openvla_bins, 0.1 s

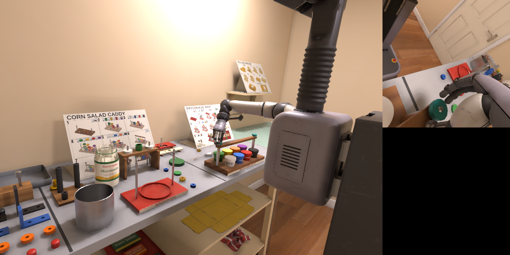R 142 74 1090, -7 97 23, -46 17 -87, 38, tips 12 14 104, 20 64 105, 5 64 105, -8 34 55. Base. Camera 1317, 6 -97 -23

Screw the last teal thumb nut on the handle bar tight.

128 128 128 128 128 128 76 128 132 128 128 124 128 128 126 128 128 128 128 128 128 128
